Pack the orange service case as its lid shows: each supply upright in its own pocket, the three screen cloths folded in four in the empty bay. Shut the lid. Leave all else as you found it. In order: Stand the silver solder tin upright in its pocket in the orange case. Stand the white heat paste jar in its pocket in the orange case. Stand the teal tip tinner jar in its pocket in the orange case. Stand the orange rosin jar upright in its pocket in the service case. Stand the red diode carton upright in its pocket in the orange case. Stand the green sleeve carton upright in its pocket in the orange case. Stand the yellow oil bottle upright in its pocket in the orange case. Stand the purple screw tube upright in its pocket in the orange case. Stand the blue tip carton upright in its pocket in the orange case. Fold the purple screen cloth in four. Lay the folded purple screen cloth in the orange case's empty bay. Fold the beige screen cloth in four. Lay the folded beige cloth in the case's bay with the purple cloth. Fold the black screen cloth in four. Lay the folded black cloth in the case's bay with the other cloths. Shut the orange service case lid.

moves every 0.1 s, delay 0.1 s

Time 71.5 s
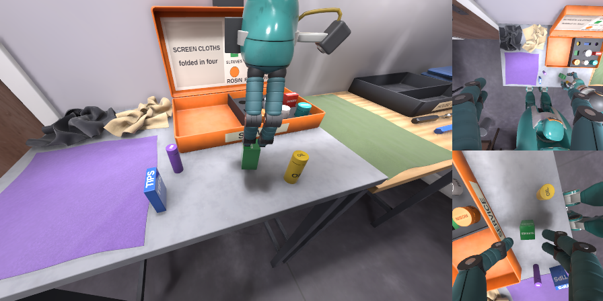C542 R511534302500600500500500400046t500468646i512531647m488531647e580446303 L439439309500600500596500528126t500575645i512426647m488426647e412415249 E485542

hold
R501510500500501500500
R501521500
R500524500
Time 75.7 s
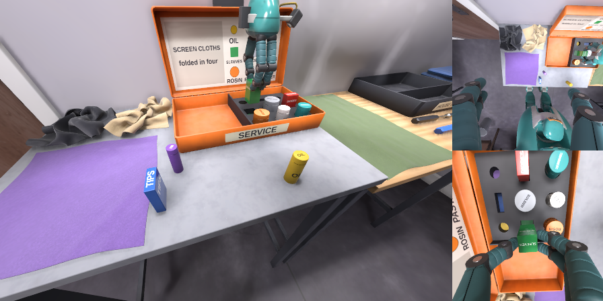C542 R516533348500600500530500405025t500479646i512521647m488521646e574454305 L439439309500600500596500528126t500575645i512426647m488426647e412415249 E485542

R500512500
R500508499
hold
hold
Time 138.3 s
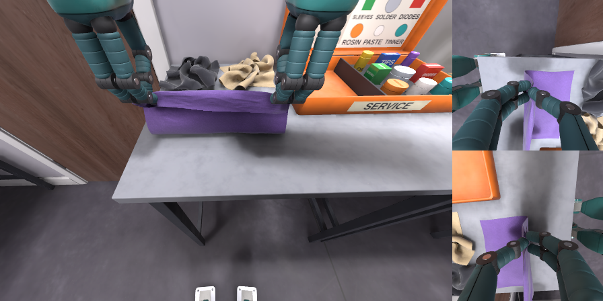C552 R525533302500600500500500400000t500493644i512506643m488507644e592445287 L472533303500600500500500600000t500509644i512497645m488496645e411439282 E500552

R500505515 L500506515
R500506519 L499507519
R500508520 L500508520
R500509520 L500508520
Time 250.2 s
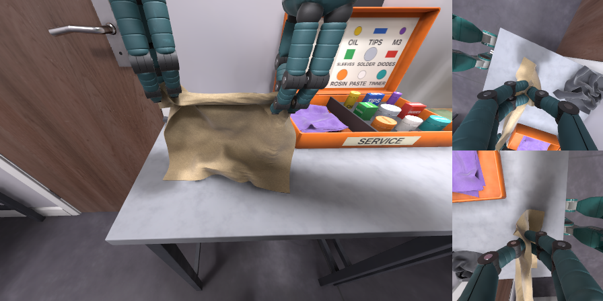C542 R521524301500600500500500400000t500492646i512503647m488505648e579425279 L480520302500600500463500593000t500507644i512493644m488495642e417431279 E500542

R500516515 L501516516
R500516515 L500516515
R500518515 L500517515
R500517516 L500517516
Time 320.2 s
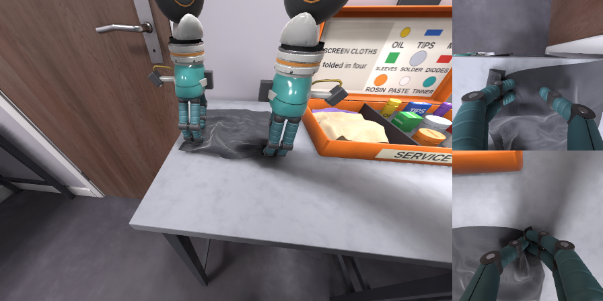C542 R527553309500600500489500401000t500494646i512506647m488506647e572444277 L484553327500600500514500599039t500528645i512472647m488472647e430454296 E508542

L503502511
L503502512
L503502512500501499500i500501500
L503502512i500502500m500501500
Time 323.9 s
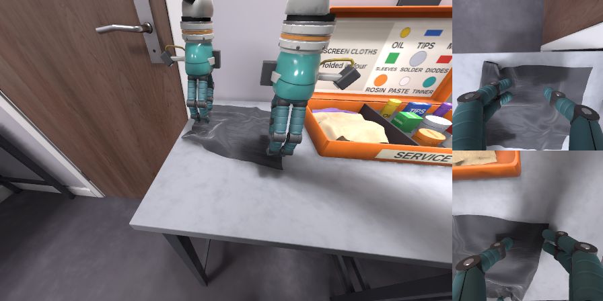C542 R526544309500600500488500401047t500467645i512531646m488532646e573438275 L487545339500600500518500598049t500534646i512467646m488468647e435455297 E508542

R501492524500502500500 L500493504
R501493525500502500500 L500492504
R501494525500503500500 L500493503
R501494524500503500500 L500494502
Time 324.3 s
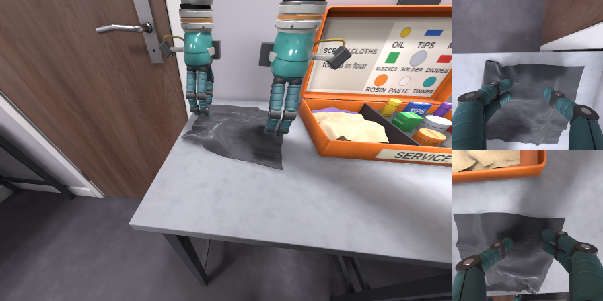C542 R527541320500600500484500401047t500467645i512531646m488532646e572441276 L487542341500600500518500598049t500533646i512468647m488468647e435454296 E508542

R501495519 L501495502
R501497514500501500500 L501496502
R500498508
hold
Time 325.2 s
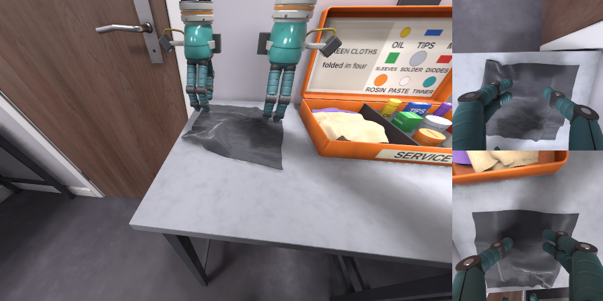C542 R527540327500600500482500402047t500467645i512531646m488532646e570444277 L488540341500600500518500598048t500533646i512468647m488468647e436454296 E508542

R503517501500505500500 L501516496500505500500
R504519501500505500500 L501517497500505500500
R503516501500504500500 L501515498500504500500
R501511501 L501511499
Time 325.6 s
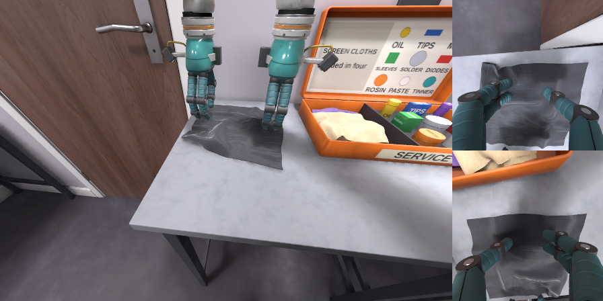C542 R529547327500600500475500403047t500467645i512531646m488532646e570449278 L488547340500600500525500597048t500533646i512468647m488468647e436457297 E508542

R500509500 L501508500
R500509499 L500509500
R500509500 L499509500
R500509500 L500509500
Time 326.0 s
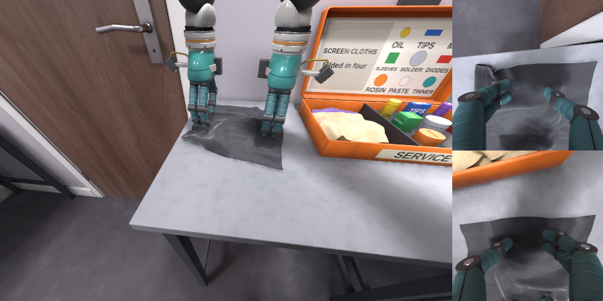C542 R529550327500600500474500403047t500467645i512531646m488532646e569451279 L488551340500600500526500597048t500533646i512468647m488468647e437460297 E508542

R500507500 L500507500
R500505500 L500505500
hold
Lm500501500
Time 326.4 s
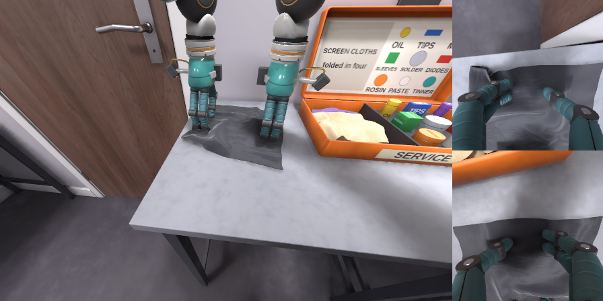C542 R529553327500600500474500403047t500467645i512531646m488532646e569453279 L488553340500600500526500597048t500533646i512468646m488467647e437461297 E508542

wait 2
Rt500504500i500496500m500495500 Lt500495500i500505500m500505500
hold
Rt500504500i500496500 Lt500495500m500505500
Rt500504500i500496500m500495500 Lt500494500i500505500m500505500
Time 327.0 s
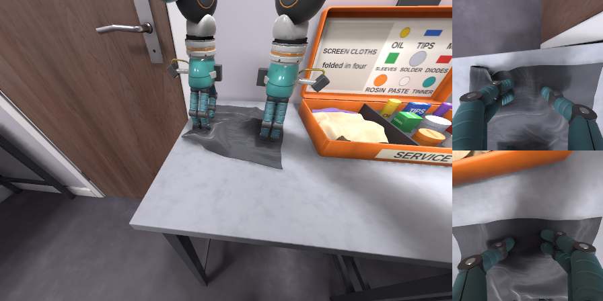C542 R529553327500600500474500403040t500471645i512528646m488528646e569453279 L488553340500600500526500597041t500530646i512472646m488471647e437461297 E508542

Rt500504500i500496500 Lt500494500i500505500m500505500
Rt500504500i500496500m500496500 Lt500494500i500505500m500505500
Rt500504500i500496500m500496500 Lt500495500i500505500m500505500
Rt500504500i500496500m500496500 Lt500495500i500504500m500505500
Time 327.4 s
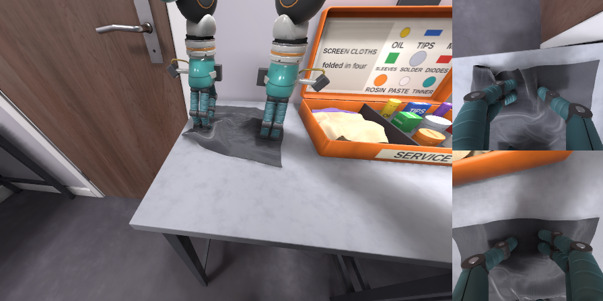C542 R529553327500600500474500403031t500476645i512524646m488523646e569453279 L488553340500600500526500597030t500523646i512477646m488477647e437461297 E508542

Rt500504500i500496500m500496500 Lt500495500i500504500m500505500
Rt500504500i500496500m500496500 Lt500495500i500504500m500505500
Rt500504500i500496500m500496500 Lt500495500i500504500m500505500
Rt500504500i500496500m500496500 Lt500495500i500504500m500505500
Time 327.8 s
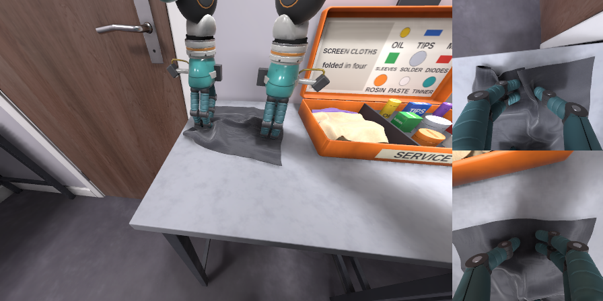C542 R529553327500600500474500403021t500480645i512519646m488519646e569453279 L488553340500600500526500597019t500518645i512481646m488482647e437461297 E508542

Rt500504500i500496500m500496500 Lt500495500i500504500m500505500
Rt500504500i500496500m500496500 Lt500495500i500504500m500505500
Rt500504500i500496500m500496500 Lt500495500i500504500m500505500
Rt500504500i500496500m500496500 Lt500495500i500504500m500505500
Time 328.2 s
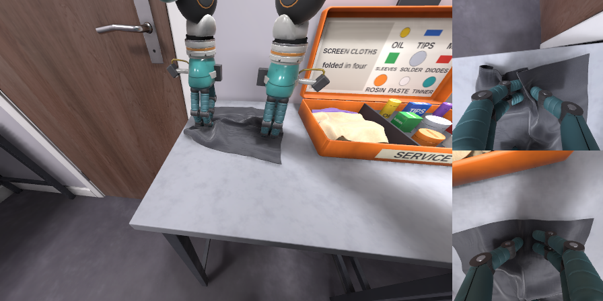C542 R529553327500600500474500403012t500485645i512515646m488514646e569453279 L488553340500600500526500597008t500512645i512486646m488488647e437461297 E508542

Rt500504500i500496500m500495500 Lt500495500i500504500m500505500
Rt500504500i500496500m500495500 Lt500495500i500504500m500505500
Rt500504500i500496500m500495500 Lt500495500i500504500m500505500
Rt500504500i500496500m500495500 Lt500495500i500504500m500506500
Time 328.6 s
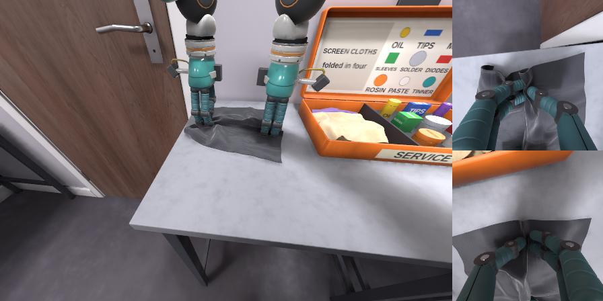C542 R529553327500600500474500403002t500490645i512510646m488509647e569453279 L488553340500600500526500597000t500507646i512490646m488492647e437461297 E508542

Rt500504500i500496500m500495500 Lt500495500i500505500m500506500
Rt500504500i500496500m500495500 Lt500499499i500505500m500501499
Rt500505500i500496500m500494500 Li500505500
Rt500505500i500495500 Li500506500
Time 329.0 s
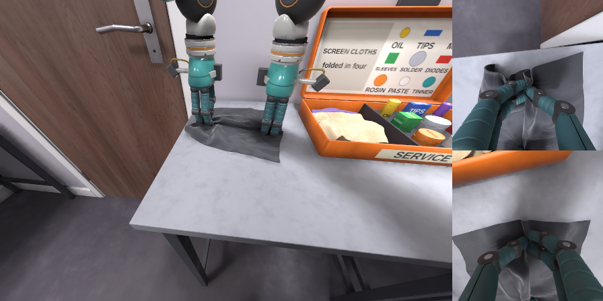C542 R529553327500600500474500403000t500493646i512507647m488505648e569453279 L488553340500600500526500597000t500507646i512493647m488492647e437461297 E508542

Rt500501499i500494500 Li500501499m500502499
Ri500493499m500497498 Lt500491496i500506497m500508497
Rt500508497i500495498m500493497 Lt500483491i500512493m500513494
Rt500517493i500491495m500487494 Lt500478488i500517492m500517492
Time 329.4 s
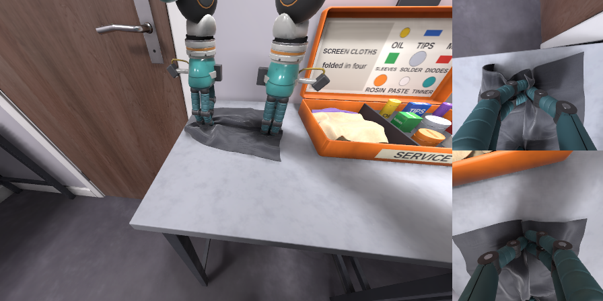C542 R529553327500600500474500403000t500492646i512504647m488504647e569453279 L488553340500600500526500597000t500506645i512494646m488494646e437461297 E508542

Rt500524488i500486492m500482491 Li500517492
Rt500524486i500484491m500481490
hold
Rm500484491
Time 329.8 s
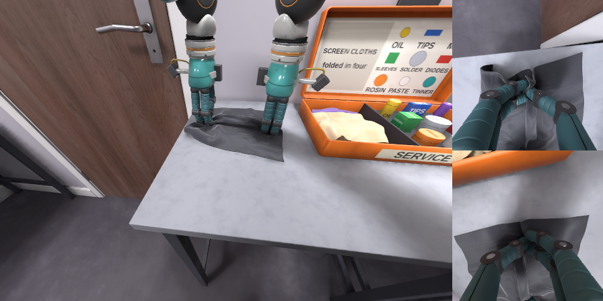C542 R529553327500600500474500403000t500495645i512504647m488501647e569453279 L488553340500600500526500597000t500505645i512494646m488494646e437461297 E508542

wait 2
R500499500t500518490i500488493m500487493
R500498500t500502496i500501498m500502498
R500497501t500484500i500516500m500519500
R500497501t500481500i500521500m500524500
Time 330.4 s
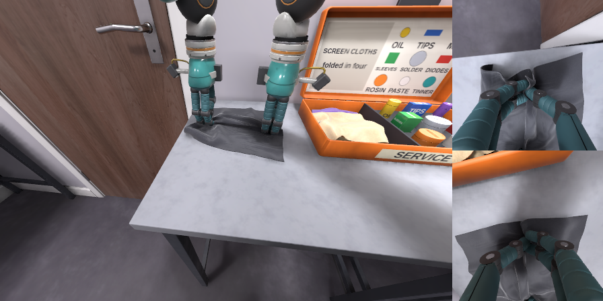C542 R529552327500600500474500403000t500493644i512508646m488505645e569452279 L488553340500600500526500597000t500505645i512494646m488494646e437461297 E508542

R500497501t500478501i500520501m500522501
R500498500t500488500i500511500m500512500
R500498500t500495500i500504500
R500497500m500501500
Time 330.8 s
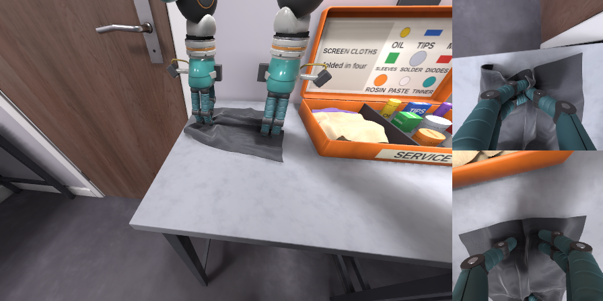C542 R529551327500600500474500403036t500473645i512526646m488526646e569451279 L488553340500600500526500597000t500505645i512494646m488494646e437461297 E508542

R500497500
R500497500
R500498500
R500498500
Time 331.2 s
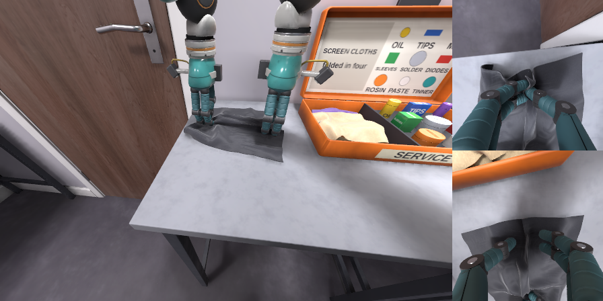C542 R529550327500600500474500403036t500473645i512526646m488526646e569450279 L488553340500600500526500597000t500505645i512494646m488494646e437461297 E508542

hold
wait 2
R500501501
R500503502
R500505504
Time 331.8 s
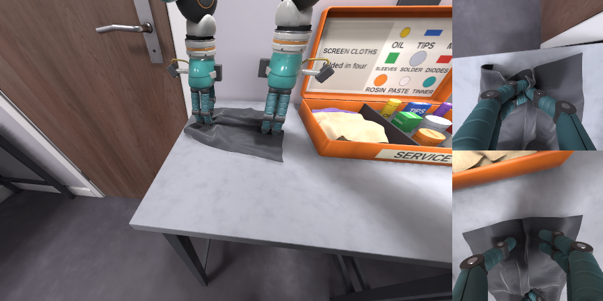C542 R529549327500600500474500403036t500473645i512526646m488526646e569451279 L488553340500600500526500597000t500505645i512494646m488494646e437461297 E508542

R500507505
R501507505
R501507504
R501505504
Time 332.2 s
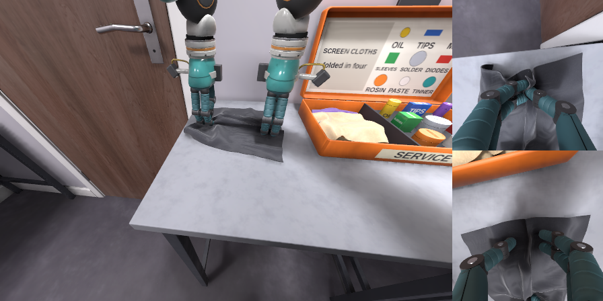C542 R529552329500600500474500403036t500473645i512526646m488526646e568454279 L488553340500600500526500597000t500505645i512494646m488494646e437461297 E508542

R500504503
hold
hold
R500501500
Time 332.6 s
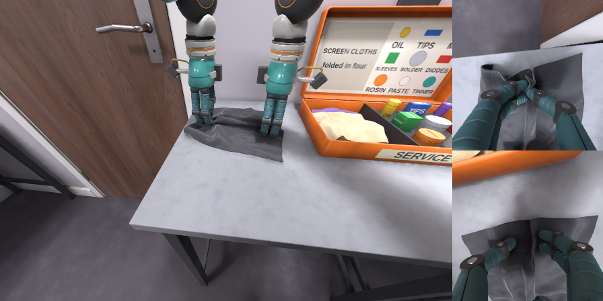C542 R529553330500600500474500403036t500473645i512526646m488526646e568455280 L488553340500600500526500597000t500505645i512494646m488494646e437461297 E508542

hold
Rt500503500i500497500m500497500
Rt500504500i500496500m500496500
Rt500504500i500496500m500496500
Rt500504500i500496500m500496500
Rt500504500i500496500m500496500
Rt500504500i500496500m500496500
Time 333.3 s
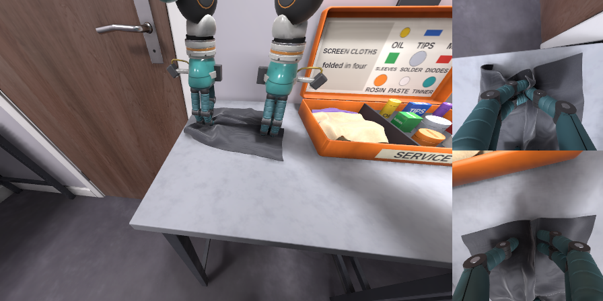C542 R529553330500600500474500403027t500478645i512521646m488521646e568455280 L488553340500600500526500597000t500505645i512494646m488494646e437461297 E508542

Rt500504500i500496500m500496500
Rt500504500i500496500m500496500
Rt500504500i500496500m500496500
Rt500504500i500496500m500496500
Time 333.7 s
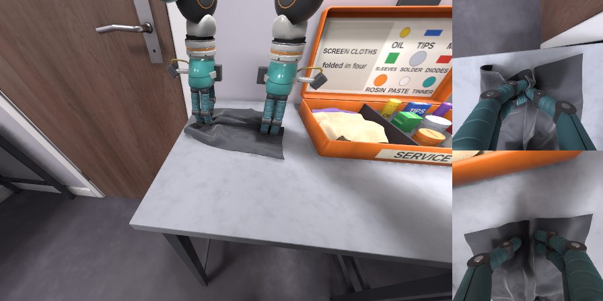C542 R529553330500600500474500403017t500483645i512517646m488517646e568455280 L488553340500600500526500597000t500505645i512494646m488494646e437461297 E508542

Rt500504500i500496500m500496500
Rt500504500i500496500m500496500
Rt500504500i500496500m500496500
Rt500504500i500496500m500496500
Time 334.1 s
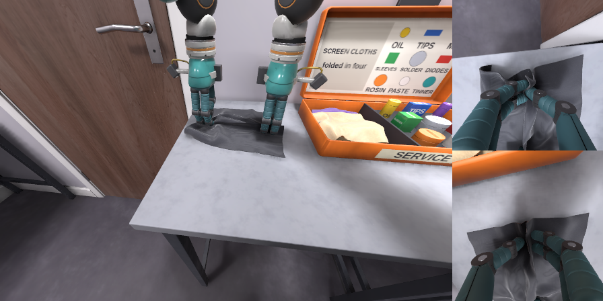C542 R529553330500600500474500403008t500487645i512512646m488513646e568455280 L488553340500600500526500597000t500505645i512494646m488494646e437461297 E508542

Rt500504500i500496500m500496500
Rt500504500i500496500m500496500
Rt500504500i500496500m500495500
Rt500505500i500496500m500495500
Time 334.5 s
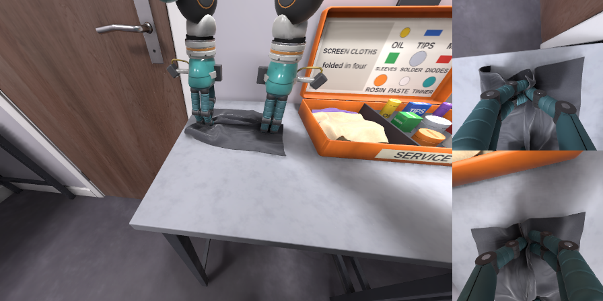C542 R529553330500600500474500403000t500491645i512508646m488509647e568455280 L488553340500600500526500597000t500505645i512494646m488494646e437461297 E508542

Rt500505500i500496500m500495500
Rt500506500i500495500m500494500
Rt500501499i500494499m500493499
Ri500493499m500497499
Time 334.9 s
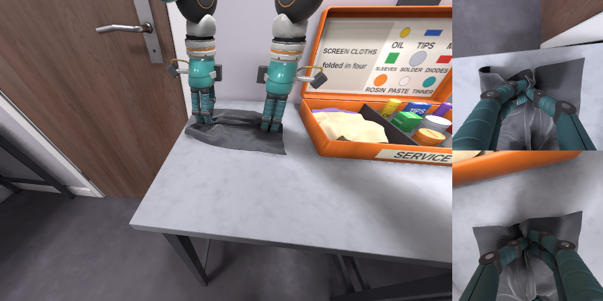C542 R529553330500600500474500403000t500493647i512507648m488507648e568455280 L488553340500600500526500597000t500505645i512494646m488494646e437461297 E508542

Rt500512495i500492496m500491496
Rt500520490i500487493m500486493
Rt500526486i500482490m500481490
hold
hold
